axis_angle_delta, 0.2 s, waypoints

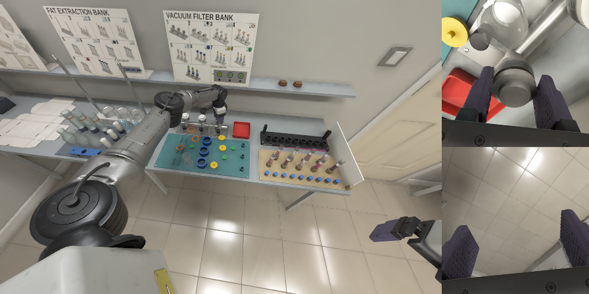R 464 -138 1199, 0 0 -100, 0 -100 0, 94. L 573 622 884, 0 0 -100, 22 97 0, 47. Head 55 54. Camera 201 60 1516, 33 48 -81, 82 -57 0

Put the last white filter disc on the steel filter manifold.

right position: 0.0 0.0 0.0
left position: 0.0 0.0 -0.6; gripper: 4.4
